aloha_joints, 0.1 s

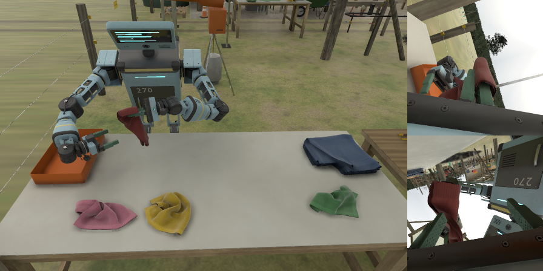R joints 95 33 -80 51 -17 109 -104, 509 -181 169, -60 80 0, -80 -60 -1, 110. L joints 86 27 -53 104 -100 25 49, 566 -51 333, 37 -93 3, -47 -16 87, 5. Torso joints 410. Base. Camera 1580 203 931, -81 6 -58, 7 100 1
[1.501, 0.465, -0.923, 1.817, -1.753, 0.439, 0.851, 0.04, 1.663, 0.578, -1.396, 0.884, -0.297, 1.898, -1.812, 1.00, 0.410, 0.000, 0.000, 0.000]

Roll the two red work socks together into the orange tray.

[1.530, 0.473, -0.961, 1.822, -1.737, 0.416, 0.863, 0.02, 1.661, 0.577, -1.396, 0.882, -0.297, 1.899, -1.814, 1.00, 0.411, 0.000, 0.000, 0.000]
